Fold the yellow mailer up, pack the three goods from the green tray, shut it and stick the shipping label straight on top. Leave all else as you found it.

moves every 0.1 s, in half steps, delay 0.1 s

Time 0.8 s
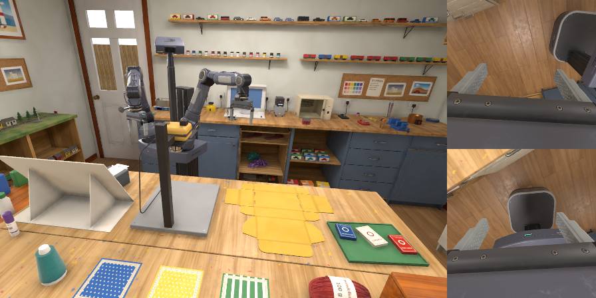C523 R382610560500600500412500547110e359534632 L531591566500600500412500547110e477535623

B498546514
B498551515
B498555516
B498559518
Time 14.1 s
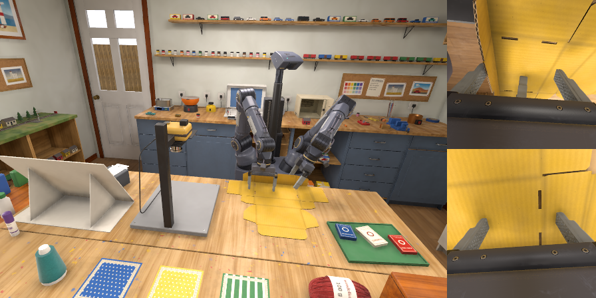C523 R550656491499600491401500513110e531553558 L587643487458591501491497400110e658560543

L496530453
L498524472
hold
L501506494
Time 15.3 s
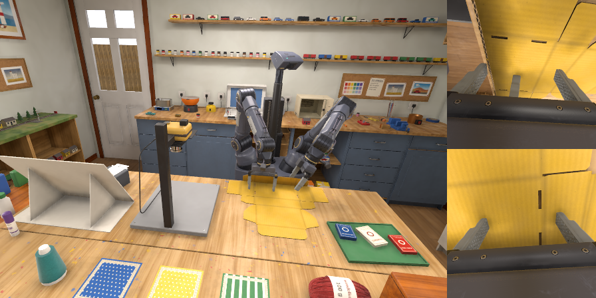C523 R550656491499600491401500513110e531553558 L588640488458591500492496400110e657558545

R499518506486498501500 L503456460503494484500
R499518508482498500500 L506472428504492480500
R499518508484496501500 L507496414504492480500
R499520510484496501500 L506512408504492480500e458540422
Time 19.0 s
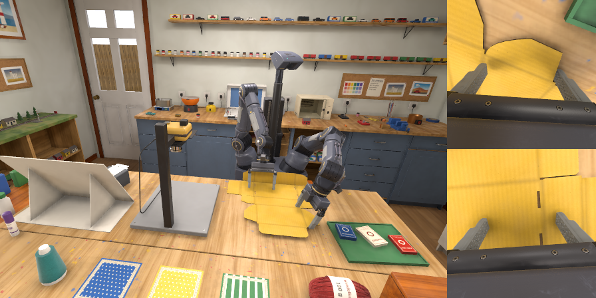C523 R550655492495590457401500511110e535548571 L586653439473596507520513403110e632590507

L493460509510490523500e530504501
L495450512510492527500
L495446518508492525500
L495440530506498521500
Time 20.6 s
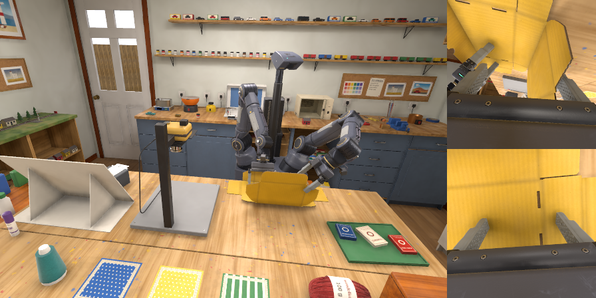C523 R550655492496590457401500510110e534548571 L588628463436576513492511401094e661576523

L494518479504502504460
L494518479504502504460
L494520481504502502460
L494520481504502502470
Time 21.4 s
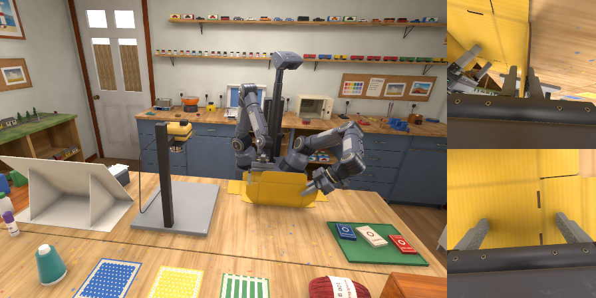C523 R550655492496590457401500510110e534548571 L585636454432571519488515402014e657586513

hold
hold
hold
L502508502504498498500
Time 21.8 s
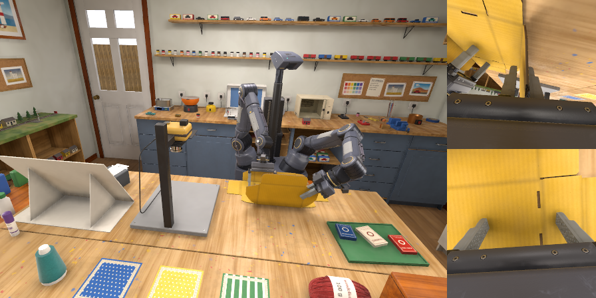C523 R550655492496590457401500510110e534548571 L585637453431570520488515402014e657587513

L504516504506496499486
L502514504
L500504504502498500500
L500500502
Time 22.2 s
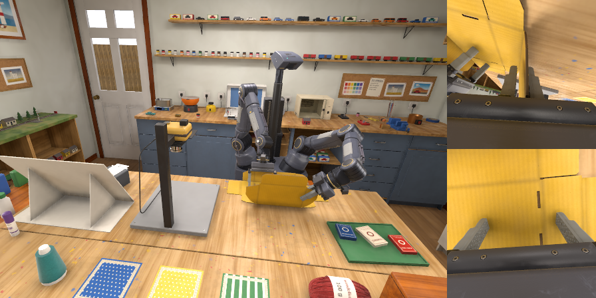C523 R550655492496590457401500510110e534548571 L586640453431570520490518402012e657588512

hold
hold
L500496504
L501474512494500499500
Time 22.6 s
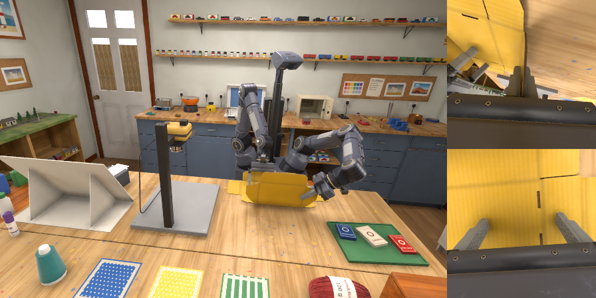C523 R550655492496590457401500510110e534548571 L586639453431570520490519402002e657588512

L502448524490500501500
L505438539488500501500
L506444551488502501500
L505454561488502501500
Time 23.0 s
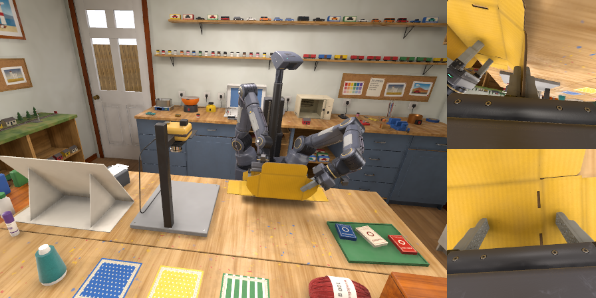C523 R550655492496590457400500510110e534548571 L587629460430571513490509401002e662578522

L507466565486502501500
L506478571484502501500e532456573
L508490575484502501500
L506504575484502501500
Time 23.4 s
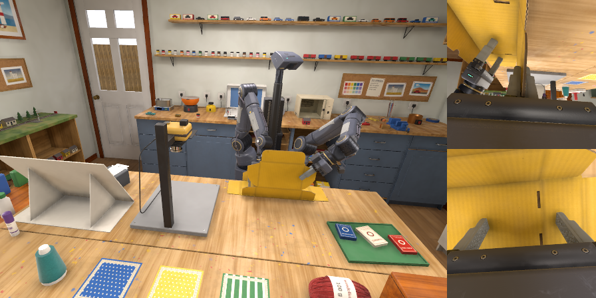C523 R551655492496590457400500509110e534548571 L588625473429571503491494401002e668568537

L506516573484502501500
L506528567488502501500
L505536559492502501500
L505528539
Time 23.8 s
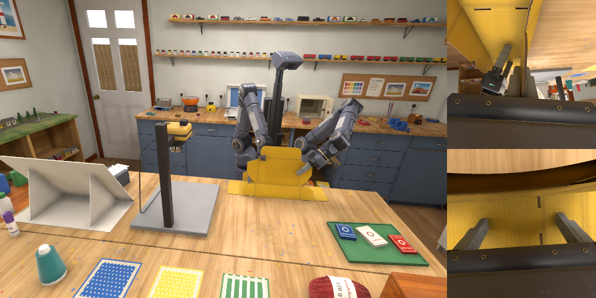C523 R551655492496590457400500509110e534548571 L589630486428569493491481402002e671562551

hold
L501508508
hold
L501506508506502499500
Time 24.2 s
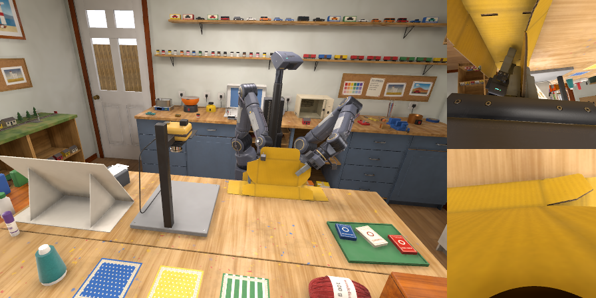C523 R551655492496590456400500509110e534548571 L589630487428569493491480403002e671561552

L500502504508502499500
L498486480518502498500
L494468451530502497500
L492468433536502497500
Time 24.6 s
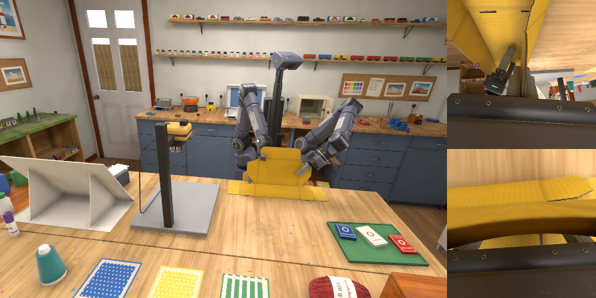C523 R551655492496590457400500509110e534548571 L589627482429570501490491401002e670564545

L492478431537500495500
L490490431537500495500e468558401
L489498437532500497528
L493500459520500498500
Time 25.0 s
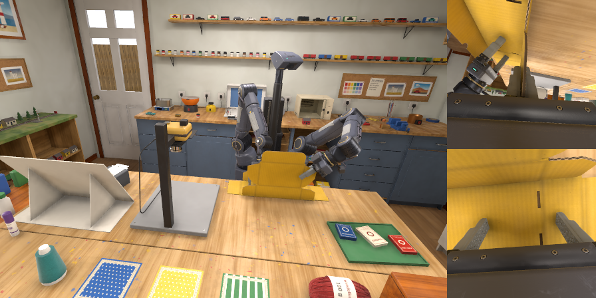C523 R551655492496590457400500509110e534548571 L588625468431570520490517402002e663575525

hold
hold
L500498500
hold
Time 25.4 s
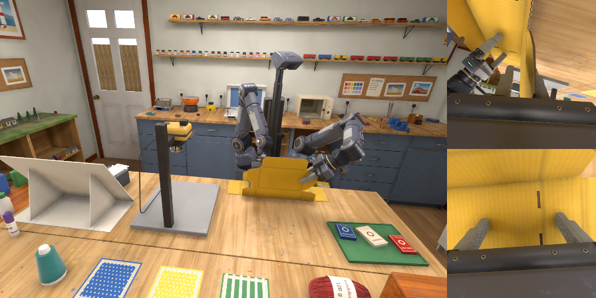C523 R551655492496590457400500510110e535548571 L587625466431569522490520403030e662577523

L504504500500500500510
L528520498494500501500
L554538497486500501500
L568548500482500502500
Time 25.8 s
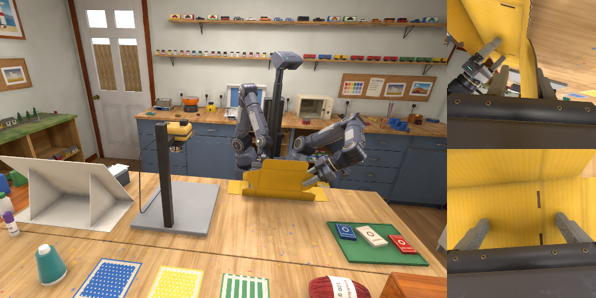C523 R551655492496590457400500510110e534548571 L593629465431570518490515402040e666577525

L564552503482500502500
L559558509482500502500
L549556514482500500500
L529536512
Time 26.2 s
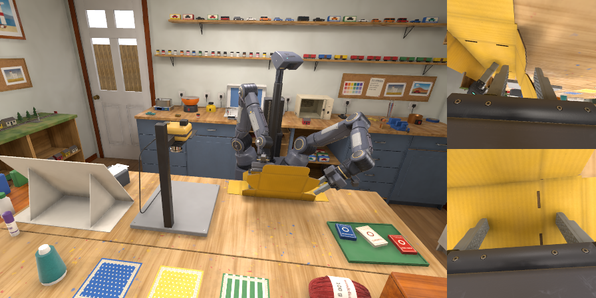C523 R551655492496590457400500510110e534548571 L606641467430571508490501401040e674577531

L508510505496500500500
hold
hold
L486526499500500500490
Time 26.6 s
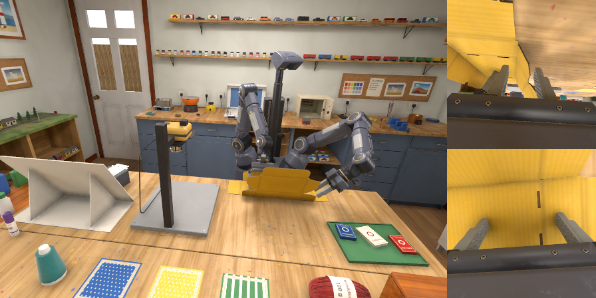C523 R551655492496590457400500510110e534548571 L607643467430571507490499401040e675577532

L476550500e502526476
L484542521e510512497
L498516546e514486525
L491494557e507470539
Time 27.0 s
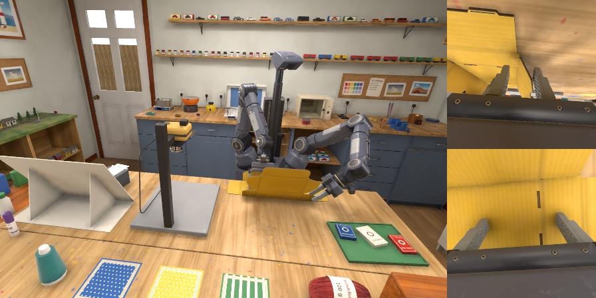C523 R551655492496590457400500510110e534548571 L605650471429571507490499401031e677578532

L475482556e499468536
L458480549
L446484540
L442496523496496500500
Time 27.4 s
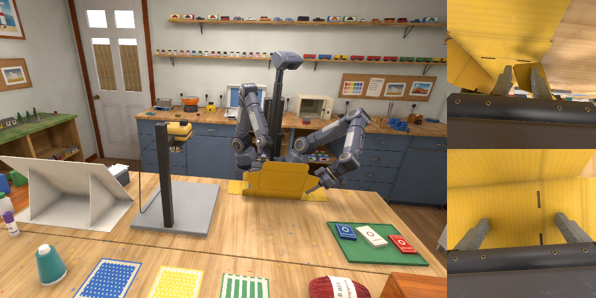C523 R551655492496590457400500510110e535548571 L597647482430571507490499401030e675572538

L439506505492490501500
L443514485486484503500
L452518472482482502500
L472514478486488501500
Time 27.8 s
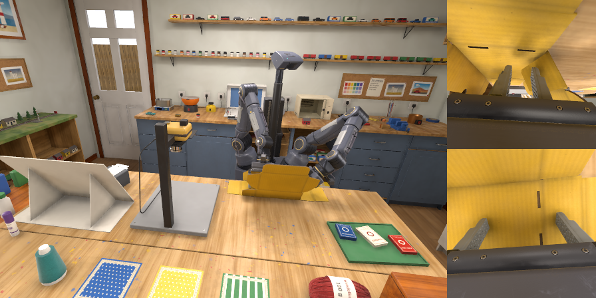C523 R551655492496590457400500510110e535548571 L586650479429570493500490401030e672571536

hold
hold
L504496504
L531482519502502494500
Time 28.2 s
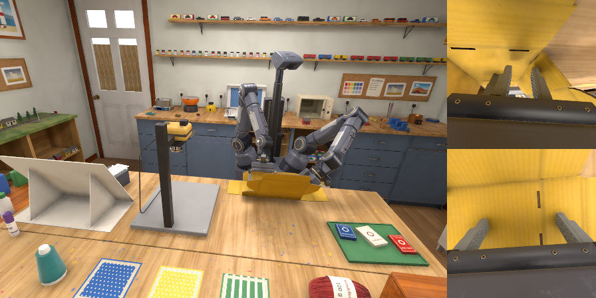C523 R551655492496590457400500510110e535548571 L585650479429570490502487401030e672571536

L564466531505504488500
L588468529505504486500e512468567
L598482522505504486469e513478557
L596498528505506486500e508480551
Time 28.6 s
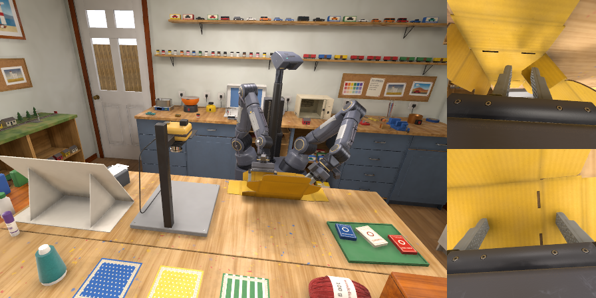C523 R551655492496590457400500510110e534548571 L602645484435576494498490400030e674565548

L588506546505506484500e501476554
L569512566505506484500
L551514585505506484500
L528514597505504486500
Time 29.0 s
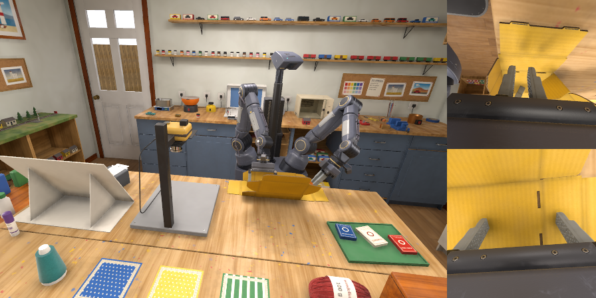C523 R551655492496590457400500510110e535548571 L617647497444583499494494400005e672559561

L506512599507504487500
L464512571507506485500
L433512538505506486500
L438510495503504492500
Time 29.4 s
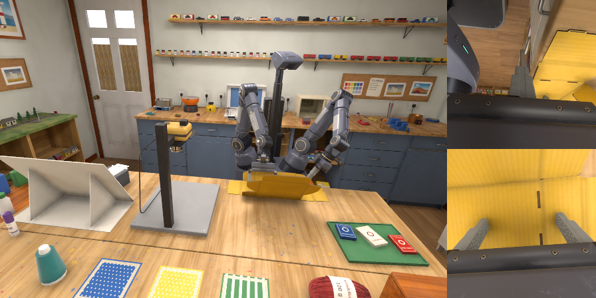C523 R551655492496590456400500510110e535548571 L611650513452588504490499401000e666554569

L465502457
L477492440
L475484444
L460484454500500500500e504520450
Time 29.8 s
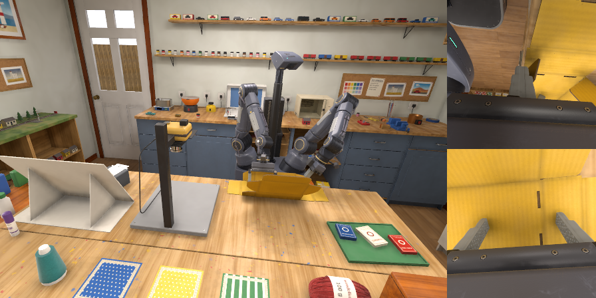C523 R551655492496590457400500510110e534548571 L605649503453588505489500401000e669558557

L449486466e498518452
L439494483e489512459
L438500501e485506469
L442510521e484502479
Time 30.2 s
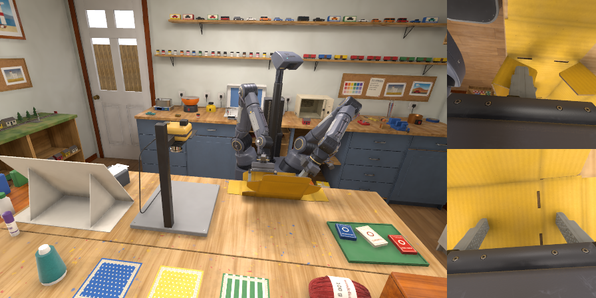C523 R551655492496590457400500510110e534548571 L593647498453588505489500401000e667561547

L453514532e487498491
L474510526e492498497
L491502509500500500500
L498500502
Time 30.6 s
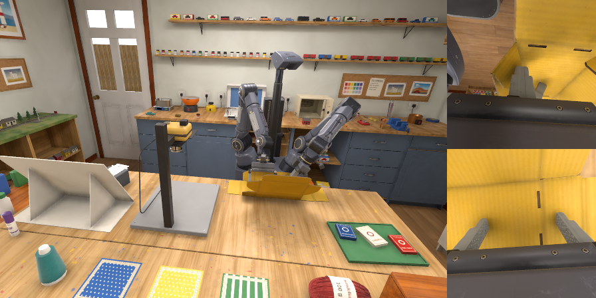C523 R551655492496590457400500510110e535548571 L587649503453588505489500401000e665561546

L502498496500500498500
L521490468499502490500
L543480437500504480500
L564482433500504474500
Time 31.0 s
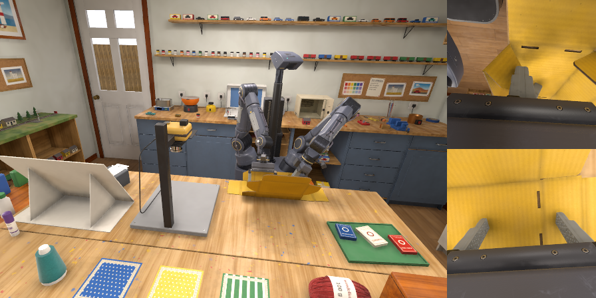C523 R551655492496590457400500510110e535548571 L591647496460591505488500401000e664561544

L579488444498504472500
L590498461498504472500
L595506474498504474500e508502505
L598512482498504474500e509502507
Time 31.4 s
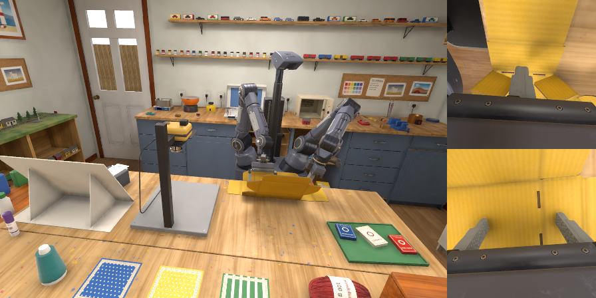C523 R551655492496590457400500510110e535548571 L610646487479598505486502401000e664562544

L596516486498506474500e507500507
L591524490498506472500e504502500
L581532493500504474500
L550522496499502484500
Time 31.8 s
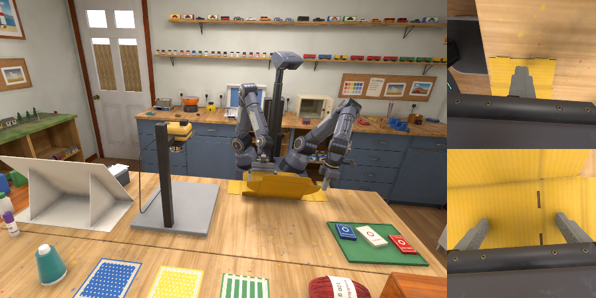C523 R551655492496590457400500510110e535548571 L630651484498600505483505402000e666562544

L514506497
L500500500
hold
L498502502
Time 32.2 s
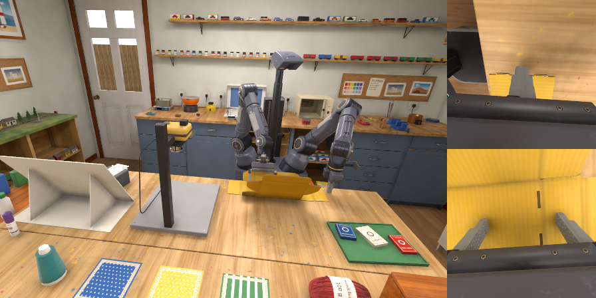C523 R551655492496590457400500510110e534548571 L632652484500600505482505402000e666562544

L498516502
L498530502502498498500
L496522502
L490508501500500500500
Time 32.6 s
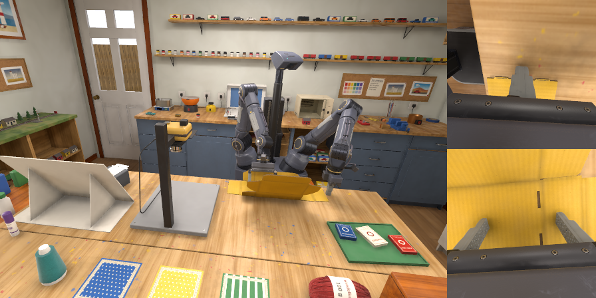C523 R551655492496590457400500510110e535548571 L632656484501600506483506402000e665563542

L486506503
L482506502498500502500
L484504503486500503500
L488502503472502504500
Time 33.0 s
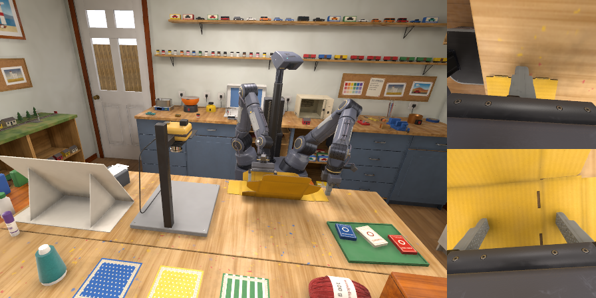C523 R551655492496590457400500510110e534548571 L631656484501600501484501401000e665562544

L492500501463502505500
L492498501465498507500
L492498503475486508500
L492496505485474509500
